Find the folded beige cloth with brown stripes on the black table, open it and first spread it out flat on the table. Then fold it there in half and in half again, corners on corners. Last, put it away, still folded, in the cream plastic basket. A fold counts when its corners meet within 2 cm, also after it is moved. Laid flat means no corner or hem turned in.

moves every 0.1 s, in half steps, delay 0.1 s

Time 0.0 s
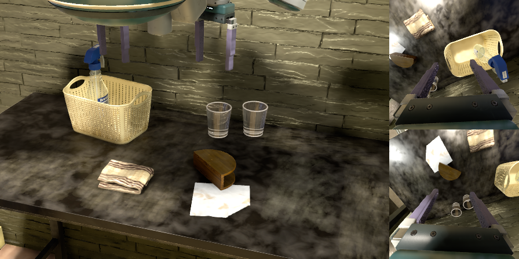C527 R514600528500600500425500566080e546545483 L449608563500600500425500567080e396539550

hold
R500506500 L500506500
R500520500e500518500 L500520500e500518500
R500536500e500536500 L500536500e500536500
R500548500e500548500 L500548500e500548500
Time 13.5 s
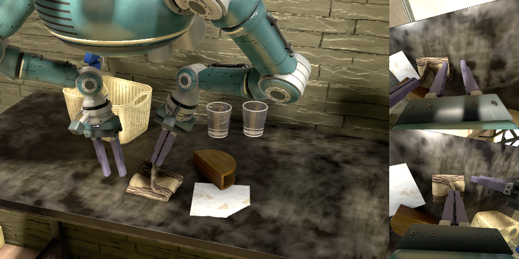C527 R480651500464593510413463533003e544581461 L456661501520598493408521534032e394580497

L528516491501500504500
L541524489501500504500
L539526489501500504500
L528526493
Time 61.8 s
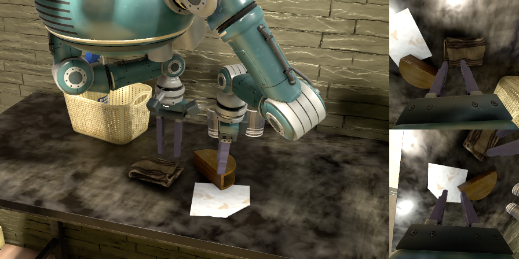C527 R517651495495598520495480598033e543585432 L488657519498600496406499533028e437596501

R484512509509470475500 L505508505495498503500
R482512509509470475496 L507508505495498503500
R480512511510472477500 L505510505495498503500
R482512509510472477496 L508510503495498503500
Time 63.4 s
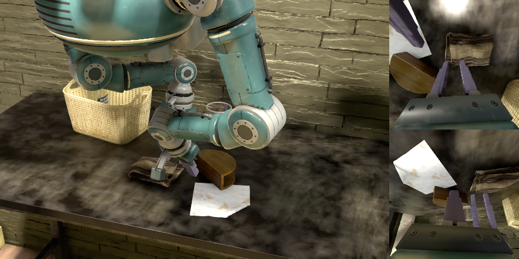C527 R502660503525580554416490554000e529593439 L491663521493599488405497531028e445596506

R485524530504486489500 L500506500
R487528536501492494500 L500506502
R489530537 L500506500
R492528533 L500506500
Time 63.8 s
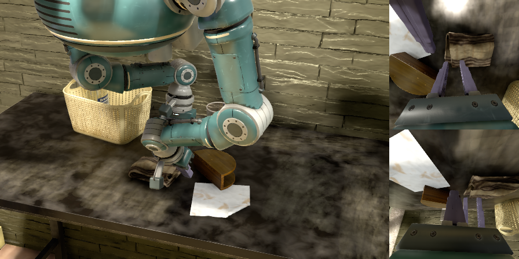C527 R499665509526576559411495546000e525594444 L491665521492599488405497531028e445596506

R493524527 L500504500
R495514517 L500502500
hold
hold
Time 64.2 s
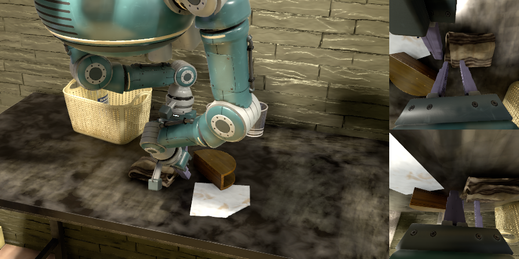C527 R498669514526577559411495546000e520595449 L491665521493599488405497531028e445596506

hold
L500500500500500500496
hold
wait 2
L500500500500500500496
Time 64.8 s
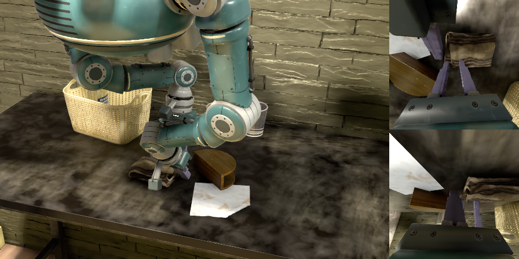C527 R498669514526577559411495546000e520595449 L491665521493599488405497531024e445596506

L500500500500500500496
L500500500500500500496
L500500500500500500496
L500500500500500500496
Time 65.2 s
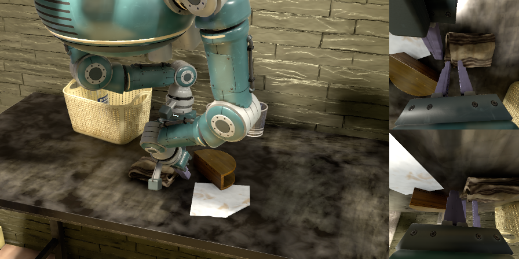C527 R498669514526577559411495546000e520595449 L491665521493599488405497531016e445596506

L500500500500500500496
L500500500500500500496
hold
L500500500500500500497
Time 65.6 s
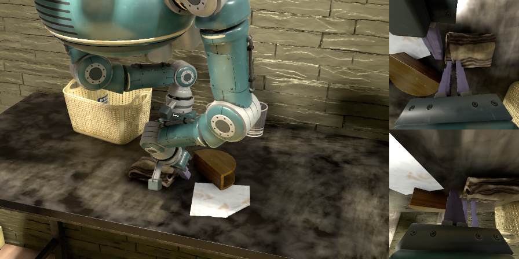C527 R498669514526577559411495546000e520595449 L491665521493599488405497531010e445596506

hold
L500500500500500500497
hold
hold
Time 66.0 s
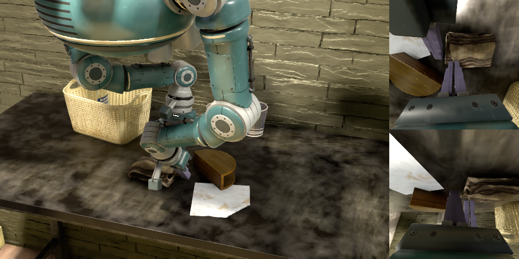C527 R498669514526577559411495546000e520595449 L491665521493599488405497531002e445596506

hold
hold
L500500500500500500506
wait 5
R496500501 L503498496
R491500504 L506496491
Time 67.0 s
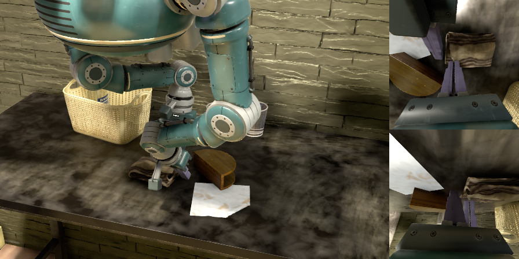C527 R498669514526577559411495546000e520595449 L491665521493599488405497531003e445596506

R489500504 L506494489
R491500504 L506494489
hold
hold
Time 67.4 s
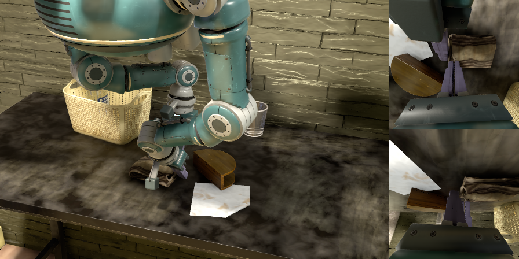C527 R496669515526577559411495546000e518595450 L492664519493599488405497531003e446595505

hold
R498500502 L500500498
R495500503
R491500504 L501500496
R493500503
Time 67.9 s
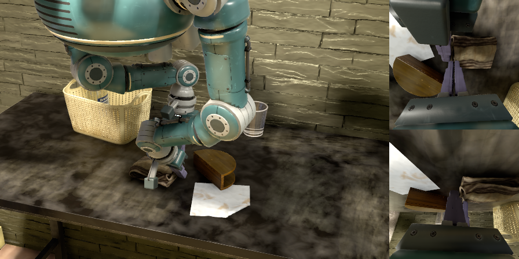C527 R495669515526577559411495546000e517595450 L492664519493599488405497531003e446595505

R496500501 L500500498
hold
hold
L502498500
L502498502500500500524
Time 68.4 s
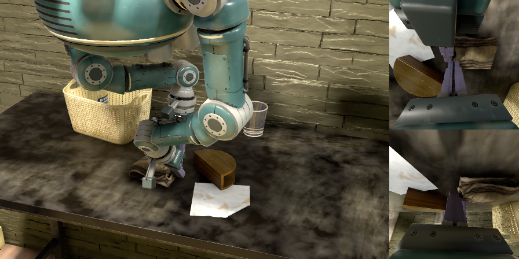C527 R495669516526577559411495546000e517595451 L492664518493599488405497531003e446595505

L502498502
hold
hold
hold
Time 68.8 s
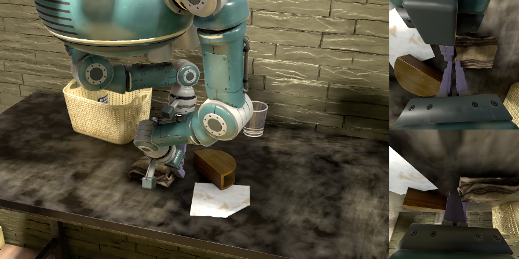C527 R495669516526577559411495546000e517595451 L492664519493599488405497531016e446595505

hold
hold
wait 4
R509496494 L500492502
R518494489 L500484502500500500517
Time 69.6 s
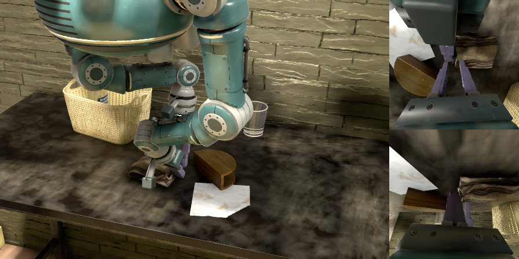C527 R495669516526577559411495546000e517595451 L492664519493599488405497531027e446595505

R525492484 L496478501
R524490482 L489474502502500500500
R524486478499500504500 L479476502505504497500
R527484476497500508500e548488480 L467484502507506495500
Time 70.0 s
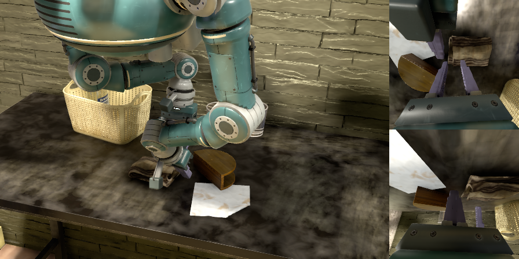C527 R500667511525577558411494546000e524594446 L490658519494599489405497532041e443596504

R530476469492498513500 L459490501509508494500
R531468461489498518500 L457490502511508494500
R532464455488498520500 L460492499509508494500
R532466459489498518500 L464494500509506496500
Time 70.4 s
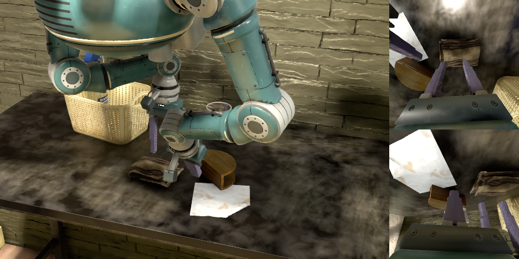C527 R506662505517583554412488546000e534591441 L483656520498600496407499536044e434596501

R524474470489498514500 L474494499507504497500
R518482479492500511500 L482496501504504499500
L489498502502502498500
R503498496
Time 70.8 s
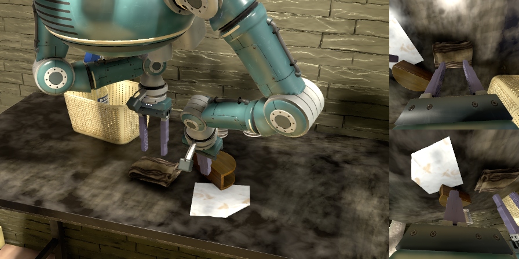C527 R510656499508587548413483546000e544585435 L477655519500600500408500539044e426595499

hold
hold
R502500498497498504528 L507504493501500504495
R507500497495496507500 L513508486503500509500
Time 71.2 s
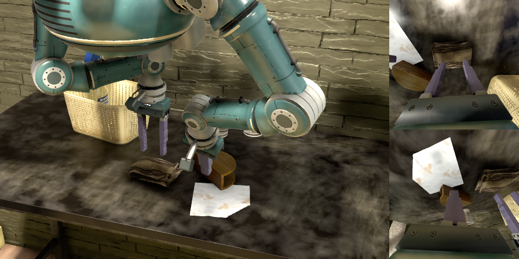C527 R510656499508587548413482546000e544585435 L477655519500600500408500539044e426595499

R514498492490492512500 L521514475506502513500
R516498491487490518500 L524516470507502518500
R518496489484490522500e545458512 L528516466509502520495
R519494487483490525500 L528516468509502518500
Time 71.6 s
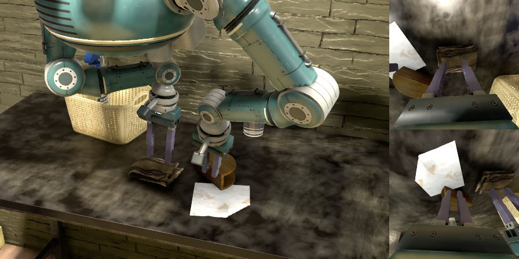C527 R513656497496591542412477542019e549581435 L482658514489599504409489539037e433596497

R519494487481488525500 L523518472507504516500
R519494487481488525500 L519520475506502513500
R518494489482488523500 L513522486
R516494491484490522500 L505524493502500502500
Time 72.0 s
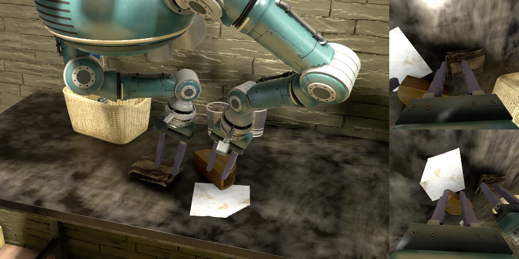C527 R517655495475593527414466538028e559569440 L487663508479597510411476540037e445594495

R509496494489494516500 L500526498
R507496495492496511500 L500522500
L500514500
R500500498
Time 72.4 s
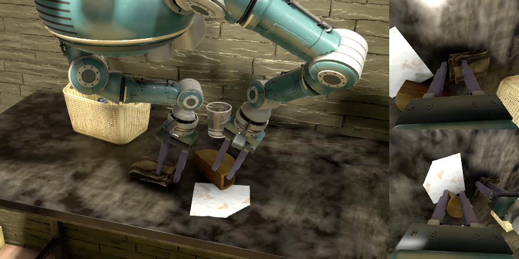C527 R519654494467592521416461537028e561566442 L487667508478597510412476540037e446594496

hold
L500500500500500500495
hold
hold
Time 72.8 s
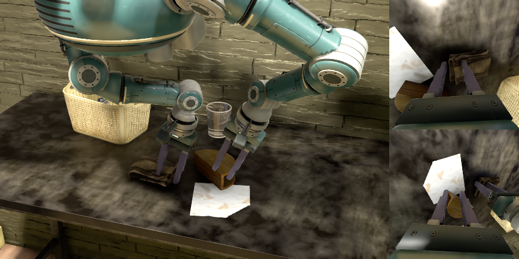C527 R519654493467592521416461537028e561566442 L487667508478597510412476540036e446594496

L500500500500500500495
hold
L500500500500500500495
hold
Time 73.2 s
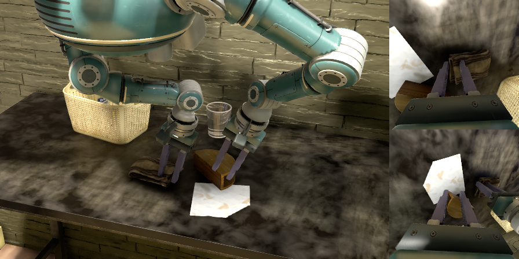C527 R519654493467592521416461537028e561566442 L487667508478597510412476540022e447594496

L500500500500500500495
hold
L500500500500500500495
hold
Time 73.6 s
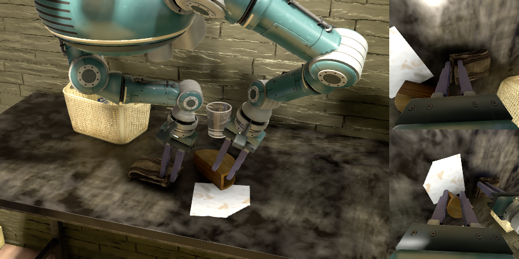C527 R519654493467592521416461537028e561566442 L487667508478597510412476540012e447594496

L500500500500500500497
hold
L500500500500500500497
hold
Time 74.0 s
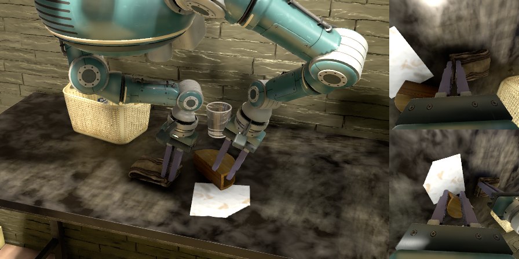C527 R519654493467592521416461537028e561566442 L487667508478597510412476540006e447594496

hold
hold
L500500500500500500497
hold
hold
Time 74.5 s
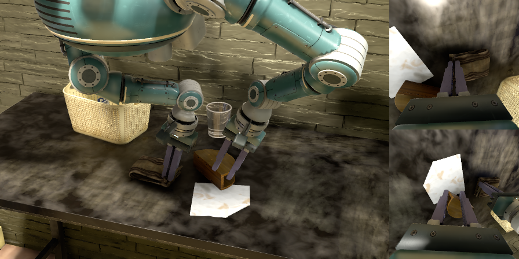C527 R519654493467592521416461537028e561566442 L487667508478597510412476540005e447594496

R486498510 L496492501497500495505
R470498519 L491482503494500489500
R452498530 L482468507491500480500e438508503
R447500535 L478456508488500474500
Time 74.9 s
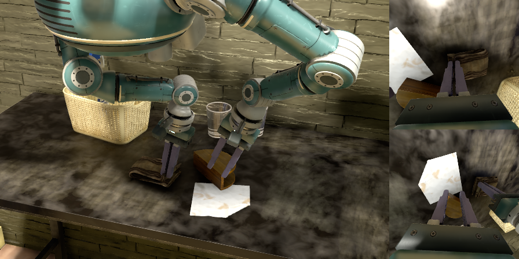C527 R514654497467592521416461538028e559568445 L485664509486599507410484541005e440595496

R446504543499500496500 L467454512485500471500
R449508546496500491500 L458458517485500469500
R455512549494500489500 L456464520487500469500
R461514548494500487500e457518570 L458468519487500471500
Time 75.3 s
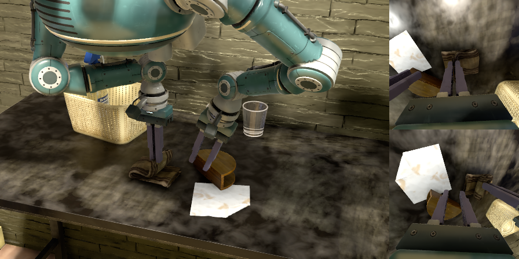C527 R503655506472594518414467538028e553574457 L477655512508600497409508541005e420594497

R468512541496500487500 L467476514489500480500
R476510530496500489500 L478484510494500487500
R487506516 L491494504497500493500
L498498502
